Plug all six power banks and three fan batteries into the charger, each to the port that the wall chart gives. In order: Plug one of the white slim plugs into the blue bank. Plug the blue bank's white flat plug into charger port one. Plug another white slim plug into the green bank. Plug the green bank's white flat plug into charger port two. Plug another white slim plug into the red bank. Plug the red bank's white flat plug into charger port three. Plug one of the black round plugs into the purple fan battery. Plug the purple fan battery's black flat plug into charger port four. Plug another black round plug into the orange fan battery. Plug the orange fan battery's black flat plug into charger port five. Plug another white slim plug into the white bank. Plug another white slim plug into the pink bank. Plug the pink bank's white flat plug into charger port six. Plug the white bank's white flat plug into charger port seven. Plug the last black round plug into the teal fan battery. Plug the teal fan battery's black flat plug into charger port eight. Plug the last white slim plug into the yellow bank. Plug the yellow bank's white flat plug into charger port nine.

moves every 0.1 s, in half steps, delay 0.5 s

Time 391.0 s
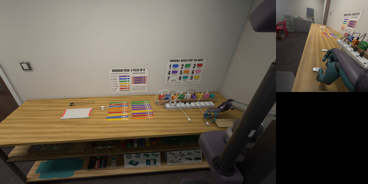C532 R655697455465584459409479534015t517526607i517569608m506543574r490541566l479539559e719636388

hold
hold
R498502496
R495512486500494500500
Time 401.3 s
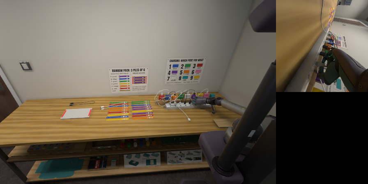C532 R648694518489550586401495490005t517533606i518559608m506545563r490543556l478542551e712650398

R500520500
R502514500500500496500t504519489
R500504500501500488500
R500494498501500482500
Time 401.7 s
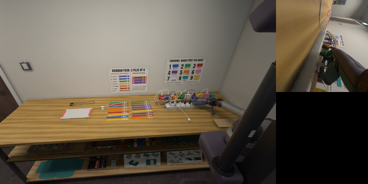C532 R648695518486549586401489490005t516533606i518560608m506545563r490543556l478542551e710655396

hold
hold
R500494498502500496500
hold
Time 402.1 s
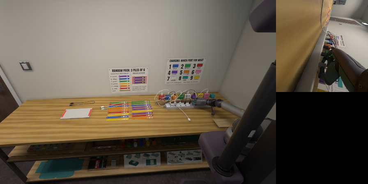C532 R648697518486549586401489490005t514533606i518561609m506545563r490543556l478542551e710655397

hold
hold
Rt502512494i503487493
Rt500502499i500498499
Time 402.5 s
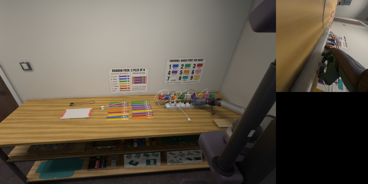C532 R648696518490550586401497490005t516533606i518560609m506545563r490543556l478542551e711650398

Rt499498500i499502500
Rt499496500i498504500
R500500498t499493500i499509499m500499502r500499501l500499501
Rt500494501m500499505r500500503l500500503
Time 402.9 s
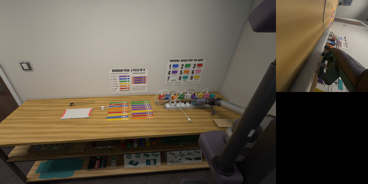C532 R648696518490550586401497490005t516533606i518560609m506545563r490543556l478542551e712650398

Rt501497500i500504499m500500506r500498506l500499503
Rm500500506r500499503l501498506
Ri500499500m500500506r500497504
Ri500499500m500499505r500498504l500500503
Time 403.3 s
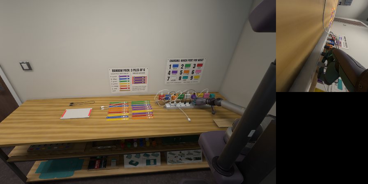C532 R648696518490550586401497490009t516530606i517563609m506545563r490543556l478542551e712649398

R500496494l500500502
R501490486
R500478474498500500500r500501501
R497464462490500499500r500501501
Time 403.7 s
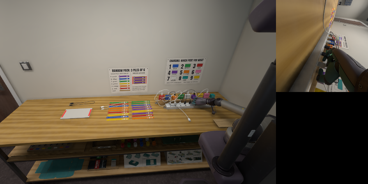C532 R648696518490550586401497490016t517526607i517569608m506544570r490541561l478540556e712650398

R488446453478500498500
R477426440461500495500
R466414435447500494500e502312528
R458410435435502493500e481310538
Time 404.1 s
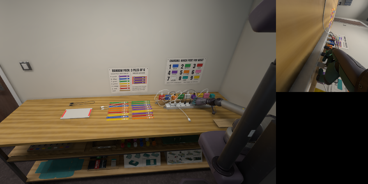C532 R649695517490550586401497490015t517526606i517568608m506544574r490539565l478539559e712649397

R455418444429502492500e464344545
R452426450427502492500e450374552
R452438454427502492500e445408557
R452454456427502492500e443442563
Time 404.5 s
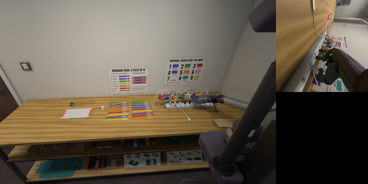C532 R647687510491561579401497490015t517526606i517568608m506544574r490540566l478539559e716636397

R452472458427502492500e442470569
R452494458427502494500e444502573
R452516460427502494500e442526577
R452534458427502494500e438540579
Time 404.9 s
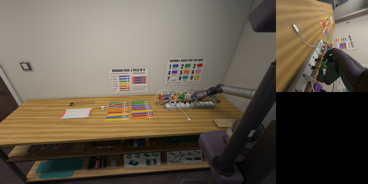C532 R640676500494586551400498492015t517526606i517568608m506544574r490540566l478539559e712609403

R452546458427502494500e438564579
R452554458427502494500e434576578
R454556460431502494500e435578568
R461552465439502495500e441582557
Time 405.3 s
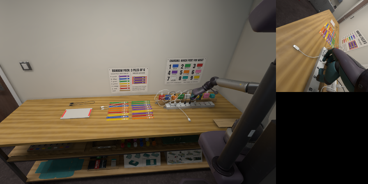C532 R632672492498599514400498494015t517526606i517568608m506544574r490540566l478539559e703602413

R470540472453502496500e457570542
R482524481472500498500e472548522
Re487526509
hold
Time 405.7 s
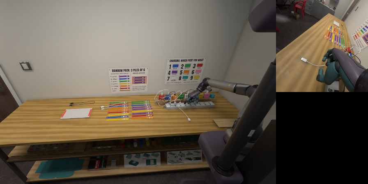C532 R625680484500597474400499495015t517526606i517568608m506544574r490540566l478539559e694610425

hold
hold
R493514491
R488530481
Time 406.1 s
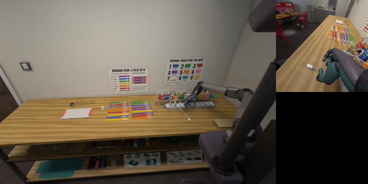C532 R621685479502587451400500496015t517526606i517568608m506544574r490540566l478539559e686621432

R484544473500502500500
R484544473
R488532479
R493518489
hold
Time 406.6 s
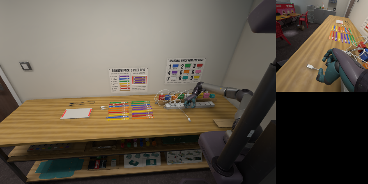C532 R620686479502587450400500496015t517526606i517568608m506544574r490540566l478539559e686623432

hold
hold
hold
R501500488512504499500
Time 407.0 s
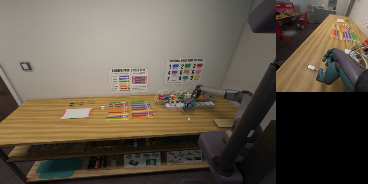C532 R618693475502587450400500497015t517526606i517568608m506544574r490540566l478539559e687625432

R504504478526510500500
R507506465546516498500
R508512455560520499500
R508526451566522497500
R506542451562520497500
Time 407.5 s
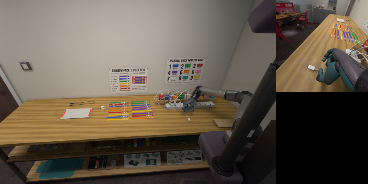C532 R617694475502587450400500497015t517526606i517568608m506544574r490540566l478539559e687626431

R503550464544514498500
R500550478526508500500
R499536490512504501500
hold
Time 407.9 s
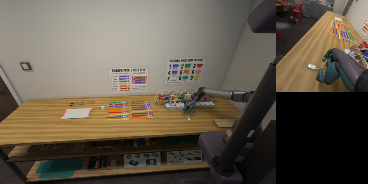C532 R618695471500595468400501504015t517526606i517568608m506544574r490540566l478539559e697621423

R500508498
hold
hold
hold
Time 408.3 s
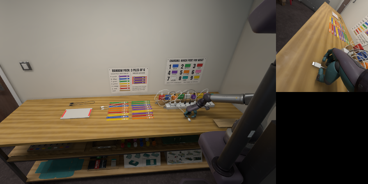C532 R619703466500600495401501513015t517526606i517568608m506544574r490540566l478539559e706617413

hold
hold
hold
hold
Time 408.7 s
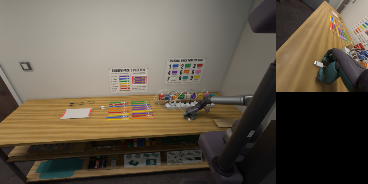C532 R619706466500600497401500514015t517526606i517568608m506544574r490540566l478539559e706618413

hold
R500500498494498500500
R498502500484496501500
R498506500474492502500
R498508500466490503500
R496508500460488503500
R496508500458488503500
R496510500456486504500
R496510500458486501500
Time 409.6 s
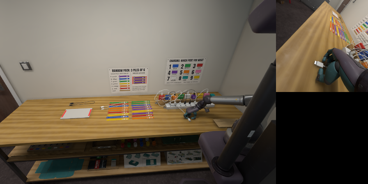C532 R619706466499600494401500513015t517526606i517568608m506544574r490540566l478539559e706619414

R496508500462488501500
R498506500470490500500
R500504498480494500500
R500504498
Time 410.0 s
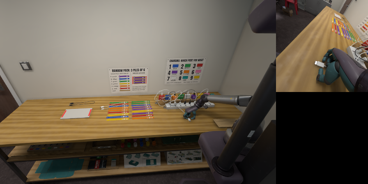C532 R618707466499597474400500507015t517526606i517568608m506544574r490540566l478539559e701625419

hold
hold
hold
Rt500505500i500495500
